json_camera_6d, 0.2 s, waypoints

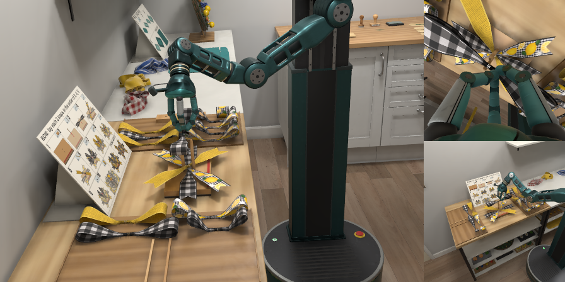R -89 -45 1531, 6 98 21, 5 -22 98, 0, tips 0 1 147, 10 6 154, -11 7 153. Base. Camera 1633, -7 -90 -42
{"arm": {"position": [-0.089, -0.045, 1.531], "rotation": [-0.997, 0.044, 0.059, 0.048, -0.217, 0.975], "gripper": 0.000, "thumb": [0.000, 0.001, 0.147], "index": [0.010, 0.006, 0.154], "middle": [-0.011, 0.007, 0.153]}, "base": [0.000, 0.000, 0.000]}

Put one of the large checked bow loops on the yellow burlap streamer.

{"arm": {"position": [-0.086, -0.043, 1.526], "rotation": [-0.998, 0.057, 0.036, 0.023, -0.207, 0.978], "gripper": 0.019, "thumb": [0.000, 0.011, 0.140], "index": [-0.019, -0.011, 0.131], "middle": [0.017, -0.010, 0.131]}, "base": [0.000, 0.000, 0.000]}
